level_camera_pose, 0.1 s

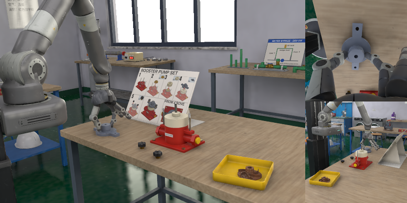R -250 441 1444, 0 100 0, 71 0 71, 47, tips 0 -36 176, 30 125 157, 0 34 178, -30 125 157. Base. Camera 484, -1 23 97, 100 5 0
R437610611500600500571500571047t500500500i500500500m500500500r500500500 B500500500

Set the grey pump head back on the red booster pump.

R437610611500600500571500571032t500504498i500497502m500492498r500497503
